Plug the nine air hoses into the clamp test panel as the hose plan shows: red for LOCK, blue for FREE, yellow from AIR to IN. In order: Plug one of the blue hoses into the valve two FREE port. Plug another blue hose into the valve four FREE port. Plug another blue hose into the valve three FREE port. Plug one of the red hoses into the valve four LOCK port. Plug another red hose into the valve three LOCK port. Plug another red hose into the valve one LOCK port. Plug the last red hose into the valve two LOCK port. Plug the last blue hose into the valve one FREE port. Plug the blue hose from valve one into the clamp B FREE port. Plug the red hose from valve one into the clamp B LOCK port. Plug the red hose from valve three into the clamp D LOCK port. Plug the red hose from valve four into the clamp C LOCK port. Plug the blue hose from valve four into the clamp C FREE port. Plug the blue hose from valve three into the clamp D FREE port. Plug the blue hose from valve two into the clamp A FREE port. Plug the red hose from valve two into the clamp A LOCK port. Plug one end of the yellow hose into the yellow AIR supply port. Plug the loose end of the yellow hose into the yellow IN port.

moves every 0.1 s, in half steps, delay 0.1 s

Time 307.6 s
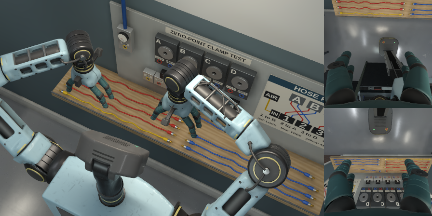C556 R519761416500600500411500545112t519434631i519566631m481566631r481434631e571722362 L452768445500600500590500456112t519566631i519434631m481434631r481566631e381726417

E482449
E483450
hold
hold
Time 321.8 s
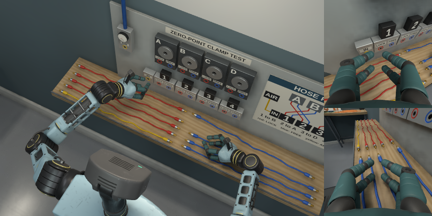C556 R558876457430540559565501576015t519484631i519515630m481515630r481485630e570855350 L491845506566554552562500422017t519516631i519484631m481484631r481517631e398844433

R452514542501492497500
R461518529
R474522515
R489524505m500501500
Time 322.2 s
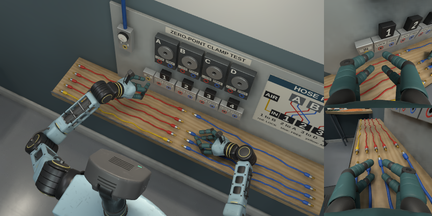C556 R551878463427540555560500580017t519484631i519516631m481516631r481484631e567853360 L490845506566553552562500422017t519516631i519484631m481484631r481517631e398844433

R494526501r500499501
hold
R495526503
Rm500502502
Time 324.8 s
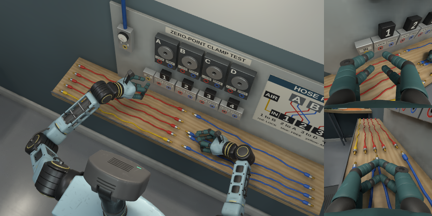C556 R550879465428540556561498579000t519498631i519506632m481509627r481500624e566853361 L490845506566553552562500422017t519516631i519484631m481484631r481517631e399844433

R513476487t500488500i500508498m500506503r500486506
R525464479t500487501i500510499m500508503r500485506
R546458462m500510503
R560458450m500506502
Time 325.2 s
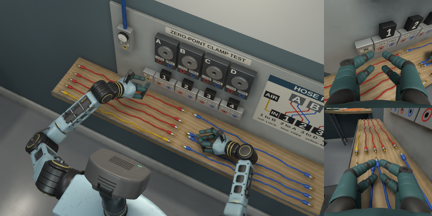C556 R553876463428541555561500579009t519487631i519512631m481513630r481488630e567853360 L491845507566554552562500422017t519516631i519484631m481484631r481517631e398844433

R572464442t500498500i500503500
R573466444
R561474452r500499500
R542482463m500499500
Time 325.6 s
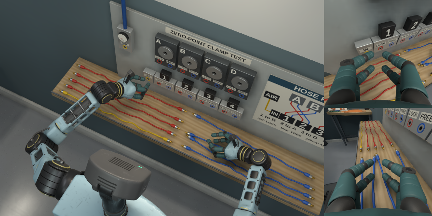C556 R564870454428541556561500579016t519484631i519516631m481517632r481484631e573852354 L491845506566554552562500421017t519516631i519484631m481484631r481517631e398844433

R525490479
hold
hold
hold
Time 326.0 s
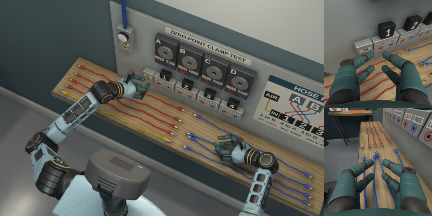C556 R568868451427541556561500579017t519483631i519516631m481516631r481484631e575850351 L491845506566553552562500422017t519516631i519484631m481484631r481517631e398844433

hold
R476504510504500496500
R452512524510500493500
R422520541516500488500
R408524548522502485500
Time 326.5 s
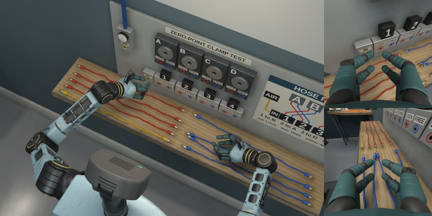C556 R566869453428541556561498579017t519483631i519516631m481516631r481484631e574851352 L491845506566554552562500422017t519516631i519484631m481484631r481517631e398844433

R404526550522502485500
R413526545520502486500
R439526530514500488500
R467526514
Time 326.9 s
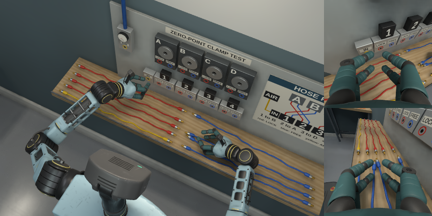C556 R551873461432540561560484578017t519483631i519516631m481516631r481484631e567856354 L491845506566554552562500422017t519516631i519484631m481484631r481517631e398844433

R487524502
R494520492
R489512483
R485506478499500503500
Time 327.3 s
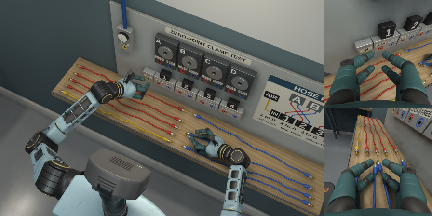C556 R547877463433540562560479578017t519483631i519516631m481516631r481484631e565857354 L491845506566554552562500422017t519516631i519484631m481484631r481517631e398844433

R487504482491500509500
R492506493481500516500
R498508501474500520500
R501508506474500520500
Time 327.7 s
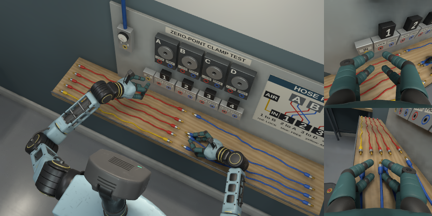C556 R545878460431540561560485578017t519483631i519516631m481516631r481484631e564858352 L491845506566553552562500422017t519516631i519484631m481484631r481517631e398844433

R500506504480500514500
Rm500501500
hold
Rm500502500
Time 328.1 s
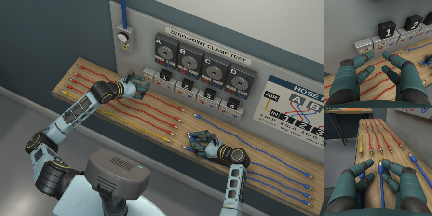C556 R545879461428540556561500579017t519483631i519516631m481515631r481484631e564856356 L491845506566553552562500422017t519516631i519484631m481484631r481517631e398844433

hold
R499502498
hold
R499506498m500502501
hold
R499506498
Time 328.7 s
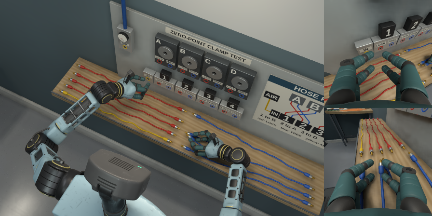C556 R545879461428541556561500579017t519483631i519516631m481516630r481484631e564856357 L491845506566553552562500422017t519516631i519484631m481484631r481517631e398844433

hold
hold
Rt500505500i500495500m500497501r500505500
hold
Rt500505500m500496501
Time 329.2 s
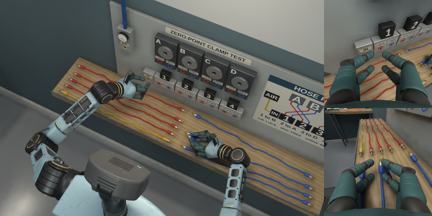C556 R545879461428540556561500579013t519486631i519515631m481515631r481485631e564856357 L491845506566553552562500422017t519516631i519484631m481484631r481517631e399844433

Rt500505500i500495500m500496500r500505500
Rt500505500i500495500m500495500r500505500
Rt500505500m500495500r500505500
Rt500505500i500495500m500499500r500505500
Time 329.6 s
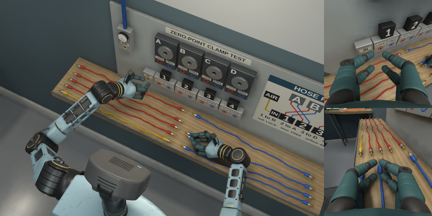C556 R545879461428541556561500579001t519492631i519509631m481513631r481491631e564856357 L491845506566553552562500422017t519516631i519484631m481484631r481517631e399844433

Rt500505500i500495500m500501500r500505500
Rt500506500i500495500r500505500
Ri500494499r500505500
Rt500505499i500492499r500505500
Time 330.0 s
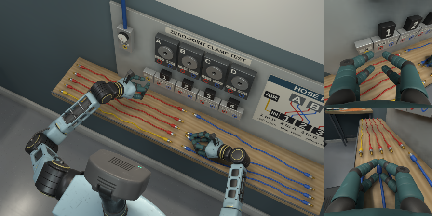C556 R545879461428540556561500579000t519495632i519508632m481513631r481496631e564856357 L491845506566553552562500422017t519516631i519484631m481484631r481517631e398844433

Rt500511494i500484492m500486495r500513494
Rt500522486i500468479m500470484r500528481
Rt500532476i500456461m500457468r500539464
Rt500533474i500454457m500455463r500542459
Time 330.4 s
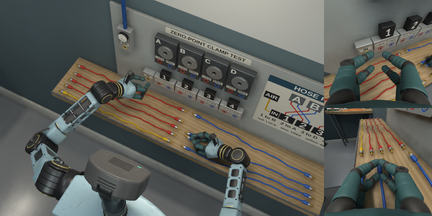C556 R545879461427540556561500579000t519497632i519507633m481512631r481498631e564856357 L491845506566553552562500422017t519516631i519484631m481484631r481517631e399844433

R499502498r500541459
R498498496i500454456
R496482493500504500500
R496464491500508500500
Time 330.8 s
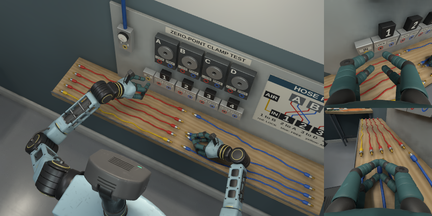C556 R545879461428541556561501579000t519498631i519507633m481511631r481498631e564856357 L491845506566553552562500422017t519516631i519484631m481484631r481517631e399844433

R493440490500520500500e514504464
R491418491500530500500
R480406505499538498500
R471402528499540498500
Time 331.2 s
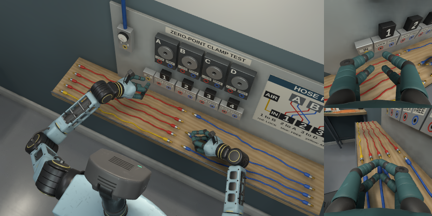C556 R544870460435542563570501571000t519498631i519507633m481511631r481498631e566857351 L491845506566553552562500421017t519516631i519484631m481484631r481517631e398844433

R456406555498540496500
R447410578496538497500
R443418584494538496500
R447426582494540496500
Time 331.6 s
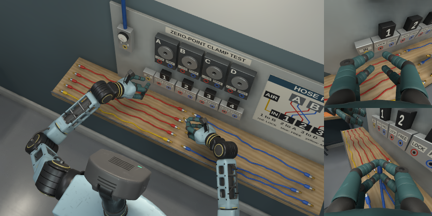C556 R538855470451544575584501554000t519498631i519507633m481511631r481498631e566856354 L491845506566554552562500422017t519516631i519484631m481484631r481517631e398844433

R456444564496542497500
R470464544499546498500
R483484524499548498500
R491496513500550500500
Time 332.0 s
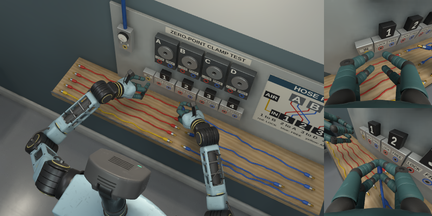C556 R531847481470547583594501533000t519498631i519507633m481511631r481499631e559854366 L490845506566554552562500422017t519516631i519484631m481484631r481517631e398844433

R495504507500552500500
R496508504500552500500
R496508504500552500500t500530477i500455459m500459466r500538463
R496508504499552498500t500527481i500458466m500462472r500535470
